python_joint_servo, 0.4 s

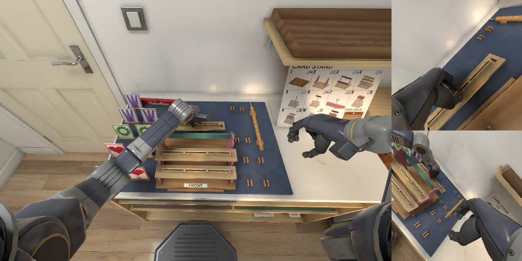R joints 83 47 -47 133 69 -109 4, 339 -291 280, -1 0 -100, 96 29 -1, 36, tips 15 22 124, 24 72 125, 6 72 125, -10 40 66, -21 39 60. L joints 7 41 -51 68 13 -62 31, 594 9 51, 0 0 -100, -97 22 0, 7, tips 16 -37 124, 21 -60 126, 5 -57 125, -13 -52 121, -28 -55 109. Torso joints 631. Base. Head 0 54. Camera 106 -1 682, 58 0 -82, 0 -100 0
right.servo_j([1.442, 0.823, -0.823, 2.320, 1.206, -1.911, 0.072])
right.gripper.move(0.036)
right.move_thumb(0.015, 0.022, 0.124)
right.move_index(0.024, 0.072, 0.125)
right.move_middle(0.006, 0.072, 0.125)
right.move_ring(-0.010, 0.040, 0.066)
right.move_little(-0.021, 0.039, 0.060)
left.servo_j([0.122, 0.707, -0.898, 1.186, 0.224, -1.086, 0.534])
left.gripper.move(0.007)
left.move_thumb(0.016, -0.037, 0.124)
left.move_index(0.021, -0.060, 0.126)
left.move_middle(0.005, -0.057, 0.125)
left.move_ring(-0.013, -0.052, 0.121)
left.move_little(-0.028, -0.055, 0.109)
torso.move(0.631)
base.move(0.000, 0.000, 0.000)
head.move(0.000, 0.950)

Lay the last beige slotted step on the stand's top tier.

right.move_middle(0.006, 0.073, 0.125)
right.move_ring(-0.010, 0.040, 0.067)
left.servo_j([0.119, 0.727, -0.887, 1.213, 0.236, -1.129, 0.530])
left.gripper.move(0.000)
left.move_thumb(0.018, -0.060, 0.115)
left.move_index(0.020, -0.046, 0.120)
left.move_middle(0.005, -0.050, 0.122)
left.move_ring(-0.012, -0.050, 0.120)
